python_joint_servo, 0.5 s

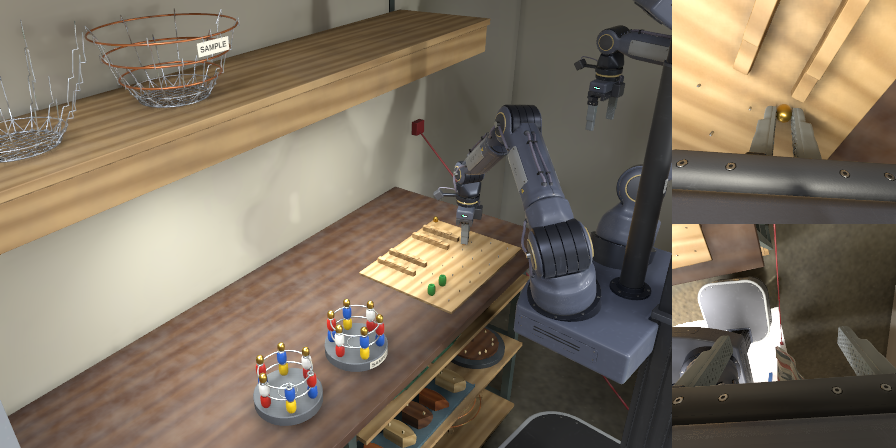R joints -17 -19 -22 103 -27 93 -6, 278 -377 377, 0 0 -100, 0 -100 0, 110. L joints -45 72 -24 75 9 46 56, 502 -80 30, 0 0 -100, 47 -88 0, 15. Torso joints 565. Base. Camera -429 1287 993, 65 -59 -48, -69 -73 -4
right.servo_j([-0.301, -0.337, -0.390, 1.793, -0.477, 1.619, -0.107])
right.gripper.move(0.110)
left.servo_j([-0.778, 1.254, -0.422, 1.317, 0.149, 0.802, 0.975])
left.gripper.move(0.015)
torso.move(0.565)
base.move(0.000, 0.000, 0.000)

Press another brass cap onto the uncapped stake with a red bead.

left.servo_j([-0.776, 1.250, -0.423, 1.323, 0.149, 0.800, 0.972])
left.gripper.move(0.000)
